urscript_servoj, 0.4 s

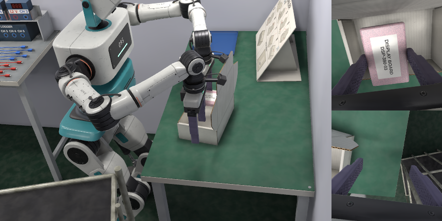R joints 101 46 -84 86 -83 104 -140, 506 -274 190, 0 0 -100, 3 -100 0, 100. L joints 96 11 -90 83 -84 93 -112, 465 2 114, -1 1 -100, -8 -100 -1, 84. Torso joints 303. Base. Camera 814 -1303 1118, -29 73 -61, 95 28 -12
servoj([1.7583, 0.8048, -1.4635, 1.5037, -1.4518, 1.8183, -2.4495]) # right
rq_move(56) # right
servoj([1.6795, 0.1871, -1.5701, 1.4474, -1.4646, 1.6172, -1.9599]) # left
rq_move(89) # left
set_torso([0.303])
set_base([0.000, 0.000, 0.0000])

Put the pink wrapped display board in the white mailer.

servoj([1.7584, 0.8043, -1.4632, 1.5040, -1.4510, 1.8182, -2.4485]) # right
servoj([1.6639, -0.0147, -1.5749, 1.2275, -1.4830, 1.6019, -2.0104]) # left
rq_move(96) # left
set_base([0.000, 0.000, -0.0001])
